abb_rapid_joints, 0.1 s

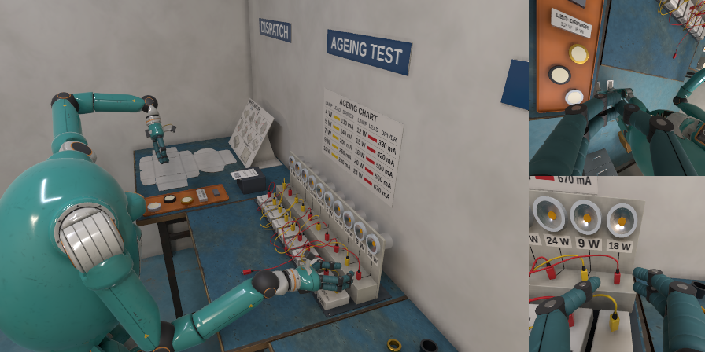R joints 23 9 19 103 6 -33 82, 617 -393 105, 97 -19 -15, -17 -98 13, 45, tips 0 -32 145, 12 30 146, -12 30 147. L joints 70 113 -62 104 -40 77 -87, 360 395 230, -2 -51 -86, -3 -86 51, 0, tips 0 5 144, 12 -3 146, -12 -3 146. Torso joints 461. Base. Camera 36 -984 824, 44 78 -45, 86 -51 -3
T_ROB_R: MoveAbsJ [23.2,8.6,19.4,103.5,6.2,-32.6,81.8], vmax, fine, tool0;
T_ROB_R: g_MoveTo 44.9;
T_ROB_R: Set_thumb [0.0,-31.7,145.3];
T_ROB_R: Set_index [11.5,30.5,146.4];
T_ROB_R: Set_middle [-11.5,30.1,146.6];
T_ROB_L: MoveAbsJ [70.3,113.1,-62.5,104.4,-40.5,77.5,-87.2], vmax, fine, tool0;
T_ROB_L: g_MoveTo 0.0;
T_ROB_L: Set_thumb [0.0,5.4,144.4];
T_ROB_L: Set_index [11.5,-2.8,145.9];
T_ROB_L: Set_middle [-11.5,-2.6,146.2];
Set_torso [460.6];
Set_base [0.0,0.0,0.0];

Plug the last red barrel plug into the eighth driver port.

T_ROB_R: MoveAbsJ [23.2,9.1,19.7,112.3,5.8,-50.4,83.0], vmax, fine, tool0;
T_ROB_R: g_MoveTo 45.2;
T_ROB_R: Set_thumb [0.0,-32.4,145.9];
T_ROB_R: Set_index [11.5,31.2,146.5];
T_ROB_R: Set_middle [-11.5,30.8,147.3];
T_ROB_L: MoveAbsJ [70.2,113.1,-62.5,104.3,-40.5,77.4,-87.2], vmax, fine, tool0;
T_ROB_L: g_MoveTo 0.5;
T_ROB_L: Set_thumb [0.0,4.1,144.4];
T_ROB_L: Set_index [11.5,-2.5,145.1];
T_ROB_L: Set_middle [-11.5,-2.2,145.6];
Set_base [0.0,0.1,0.0];
